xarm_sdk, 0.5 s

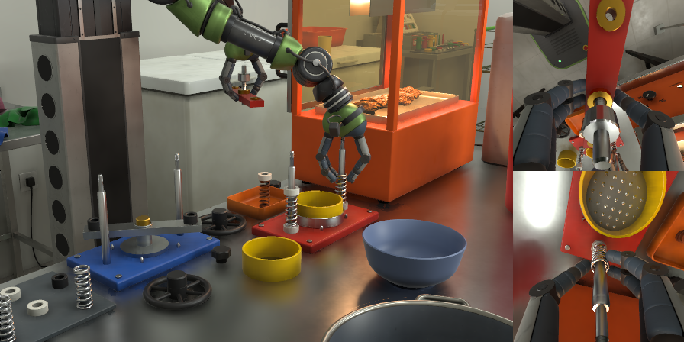R 572 144 93, 0 0 -100, -92 -40 0, 19, tips 0 -18 146, 12 18 147, -12 18 146. L 210 229 213, 0 0 -100, 49 87 0, 29, tips 0 25 145, 12 -21 145, -12 -21 146. Base. Camera 1282 -932 488, -63 72 -29, 75 66 0
right.set_servo_cartesian([571.9, 143.7, 93.3, 180.0, -0.2, -66.5])
right.set_gripper_position(131)
right.move_thumb(0.0, -18.5, 145.7)
right.move_index(11.5, 18.3, 146.6)
right.move_middle(-11.5, 17.8, 145.6)
left.set_servo_cartesian([209.7, 228.7, 212.8, -180.0, 0.0, 150.4])
left.set_gripper_position(197)
left.move_thumb(0.0, 25.0, 145.1)
left.move_index(11.5, -21.3, 145.4)
left.move_middle(-11.5, -21.5, 145.9)
base.move(0.0, 0.0, 0.0)

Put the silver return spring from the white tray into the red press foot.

right.set_servo_cartesian([572.0, 143.7, 93.3, 180.0, -0.2, -66.5])
right.set_gripper_position(295)
right.move_thumb(0.0, -31.2, 145.6)
right.move_index(11.5, 30.0, 146.5)
right.move_middle(-11.5, 30.5, 146.6)
left.set_servo_cartesian([209.9, 228.6, 214.4, -180.0, 0.0, 150.4])
left.set_gripper_position(97)
left.move_thumb(0.0, -10.0, 129.1)
left.move_index(11.5, 6.8, 132.4)
left.move_middle(-11.5, 7.5, 132.5)
base.move(0.1, -0.1, 0.0)
